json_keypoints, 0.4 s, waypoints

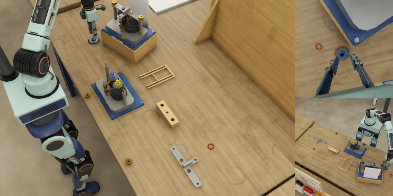R 421 406 71, -2 -1 -100, 1 -100 1, 42. Base. Camera 28 -932 1301, 29 50 -81, 87 -50 0
{"arm": {"points": [423.4, 407.5, 190.7, 421.3, 437.3, 70.4, 421.6, 375.2, 71.0]}, "base": [0.0, 0.0, 0.000]}

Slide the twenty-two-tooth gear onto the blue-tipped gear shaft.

{"arm": {"points": [421.5, 413.3, 153.4, 420.3, 444.4, 33.4, 420.4, 382.3, 33.4]}}
